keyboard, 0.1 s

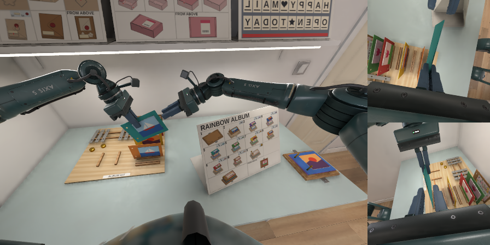R -69 265 381, -87 48 -12, -13 1 99, 20. L -178 301 363, 39 92 2, 11 -2 -99, 4. Base. Head 4 39. Camera 556, 0 63 78, 100 0 0

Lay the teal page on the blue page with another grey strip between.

R> a7 f4 s2 L> x4
